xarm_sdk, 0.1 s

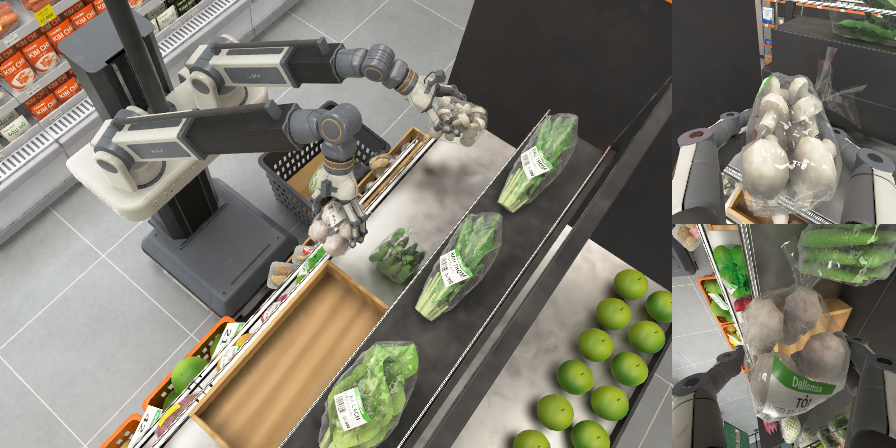R 677 -66 159, 29 -37 -88, 95 4 30, 88, tips 0 -48 146, 12 59 147, -12 56 148. L 714 367 144, 83 33 -45, 38 -93 2, 62, tips 0 43 145, 12 -36 146, -12 -38 146. Camera 965 -473 1196, -25 36 -90, 77 63 3
right.set_servo_cartesian([677.1, -66.4, 159.1, 161.4, 21.4, 85.4])
right.set_gripper_position(594)
right.move_thumb(0.0, -48.0, 146.2)
right.move_index(11.5, 58.8, 146.9)
right.move_middle(-11.5, 55.8, 147.8)
left.set_servo_cartesian([714.4, 367.4, 143.6, 177.2, -62.9, 24.7])
left.set_gripper_position(419)
left.move_thumb(0.0, 42.7, 145.3)
left.move_index(11.5, -35.7, 146.2)
left.move_middle(-11.5, -37.6, 146.4)

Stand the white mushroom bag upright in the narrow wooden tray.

right.set_servo_cartesian([672.8, -25.3, 155.6, 162.0, 10.9, 84.5])
right.set_gripper_position(493)
right.move_thumb(0.0, -27.3, 144.1)
right.move_index(11.5, 43.8, 148.9)
right.move_middle(-11.5, 47.1, 148.6)
left.set_servo_cartesian([704.2, 380.2, 146.7, 176.0, -64.6, 23.5])
left.set_gripper_position(319)
left.move_thumb(0.0, 30.3, 144.1)
left.move_index(11.5, -25.4, 144.5)
left.move_middle(-11.5, -26.3, 144.7)
